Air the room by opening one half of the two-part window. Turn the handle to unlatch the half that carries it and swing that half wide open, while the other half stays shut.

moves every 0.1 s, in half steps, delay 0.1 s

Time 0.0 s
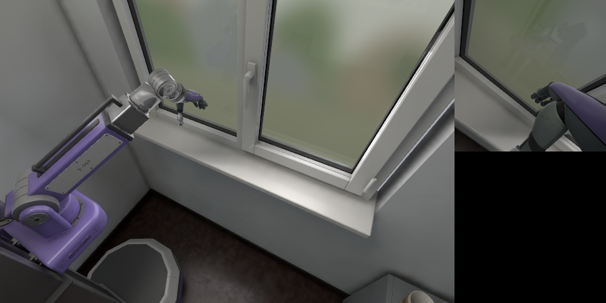C549 R456649430500600500549500587093t515490622i521603619m504605623r487605619l472601598e426611393

hold
R504496495504504501500t500504500i500497501m500496500r500496500l500498501
R511494488509508504500t500507500i500494502m500493500r500493500l500495503
R520490480517516507500t500510500i500491503m500490500r500490500l500493504
R528486476524522508500t500510500i500490503m500489500r500490500l500494503
R533482469528526509500t500511500i500489502m500489500r500489500l501493503
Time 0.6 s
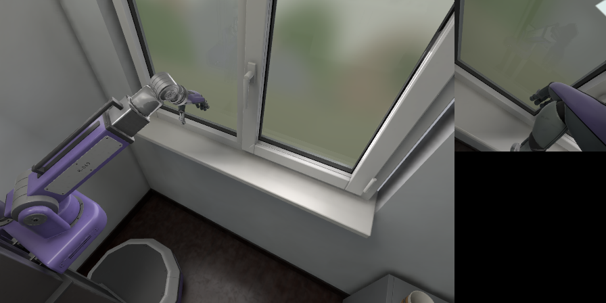C549 R458648427497600508556495583083t515499622i521596621m504597623r488597620l472596602e427611389

R535482469530528510500t500511500i500489501m500489500r500489500l501492503
R535484469529528511500t500510500i500489501m500489500r500489500l501491503
R533484469529526511500t500507500i500489500m500489500r500489500l500490503
R533484469530526510500t500506500i500495500m500495500r500495500l500490502
R533484469530528510500t500505500i500498500m500495500r500496500l500497501
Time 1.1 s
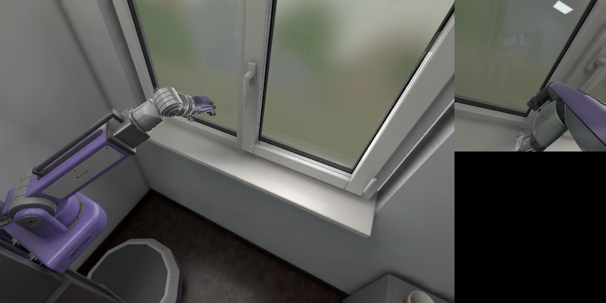C549 R467643421493593535574482564051t515513622i521579623m504580623r488580620l472583606e431613377

R533484469532528511500t500506500i500497500m500496500r500497500l500497501
R531484471530528510500t500500499i500495500m500497500l500498500
R531484471530526510500t501514497i500487499m500493499
R533486472529526511500t500499500i500499500m500499500l500499500
R534486471529526511500t500500501
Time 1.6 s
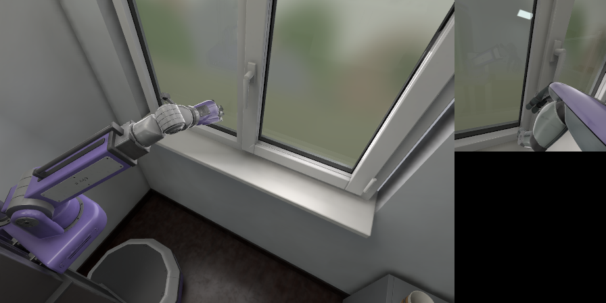C549 R476639414496580560589476539033t516523621i521570623m504573623r488576620l472577607e432618367

R531486471530528510500t499496501m500503500l501498501
R531486471530528510500l500499500
R532486474530526510500
R533486475532526511500l500501500
R534488478530526510500
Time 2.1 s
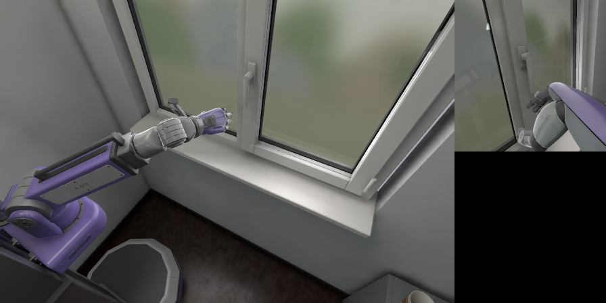C549 R486634407506559581598479508040t515520622i521575623m504575623r488576620l472577607e433623359

R535488483530526510500
R536488489530526510500
R535490493533526509500
R537490497533526509500
R538490503533526509500
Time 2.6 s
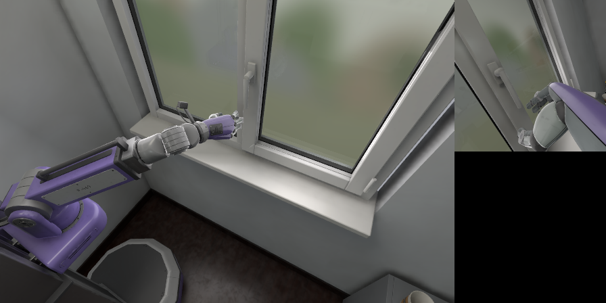C549 R494631405520538590598488484040t515520622i521575623m504575623r488576620l473577607e434626359

R539492504531526508500
R534494505527522507500
R526494505522518507500
R516496505515510503500
hold
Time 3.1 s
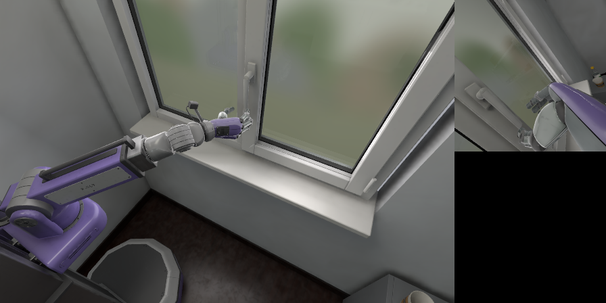C549 R504629406535518592593502464040t515520622i521575623m504575623r488576620l473577607e436630364

R501498498500502500500
R498498499
hold
R500500503
R504502511
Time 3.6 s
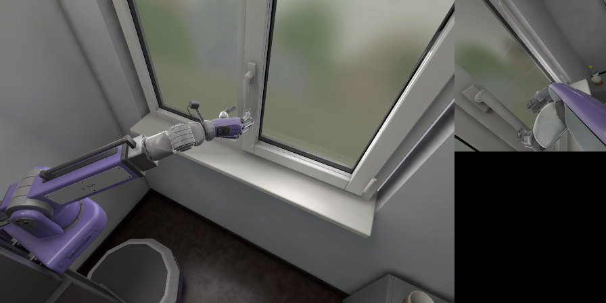C549 R504629406536517592593502463040t515520622i521575623m504575623r488576620l473577607e437630365

R508504523
R512504538
R516506549
R519508551
R519508549t500502500i500497500m500499500r500497500l500497500
